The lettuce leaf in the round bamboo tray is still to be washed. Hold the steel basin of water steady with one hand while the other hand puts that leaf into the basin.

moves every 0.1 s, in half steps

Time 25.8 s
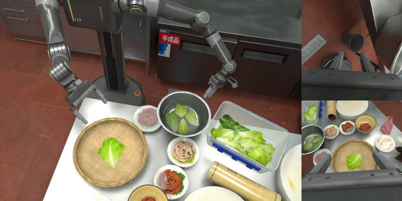C557 R449748398556573461443500418110e396745478 L587829475454581463437441449044e570746542

R497538503e501534499 L497536503e498546493
R497536503e501534499 L497536503e498544496
R497538503e501534499 L499536501e498546493
R499538504e501534499 L499536501e498548493
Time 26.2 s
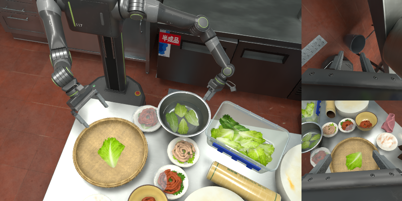C557 R449756398556573461443500418110e396754478 L587838475454581463437441449044e570755542

R499538504e501536499 L497538503e497548495
R497536503e501534499 L497536503e498546496
R497536503e501534499 L497536503e498544496
R497538503e501534499 L499534501e498544496
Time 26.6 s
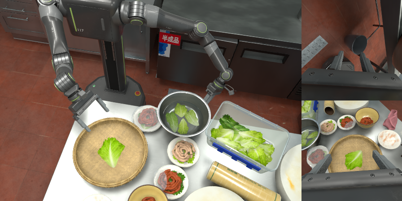C557 R449765398556573461443500418110e396763478 L587847475454581463437441449044e570764542

R499540504e503536500 L499538501e497548495
R499540504e503536500 L497538503e497548495
R497538503e501534499 L497538503e497546495
R497534503e501532499 L497534503e498544496
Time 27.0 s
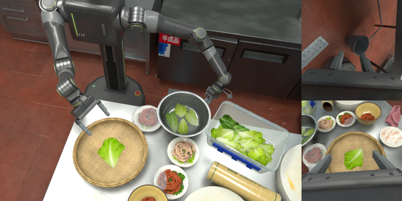C557 R449774398556573461443500418110e396772478 L587856475454581463437441449044e570772542

R497534503e501532499 L499534501e498544496
R497534503e503532497 L499534501e500544494
R497538503e501534499 L499536501e498546496
R499538504e501536499 L497538503e498546496
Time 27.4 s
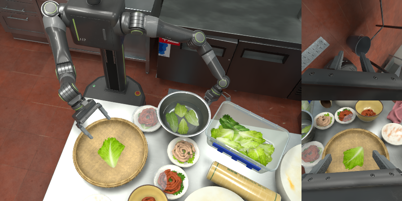C557 R449782398556573461443500418110e396780478 L587864475454581463437441449044e570781542

R499540504e501536499 L497538503e498546496
R499538501e501534499 L497536503e498546496
R499536501e501532499 L499534501e498544496
R497536503e501534499 L499536501e497546495
